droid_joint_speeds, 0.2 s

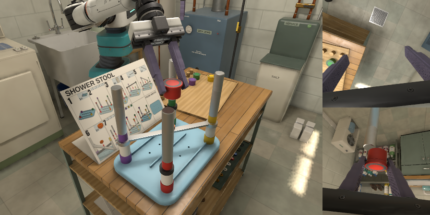R joints 132 79 -115 59 63 -71 36, 465 -823 384, 37 -59 -72, 85 53 1, 48. L joints -30 130 41 103 123 -86 36, 420 308 341, 0 0 -100, 0 100 0, 128. Torso joints 392. Base. Camera 504 -1269 618, -12 82 -55, 99 15 0

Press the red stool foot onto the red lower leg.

[-0.14, -0.09, 0.06, -0.52, 0.18, 0.22, -0.36, 0.70, 0.00, -0.01, 0.00, 0.00, 0.00, 0.00, 0.00, 0.00, 0.000, 0.000, 0.000, 0.00]
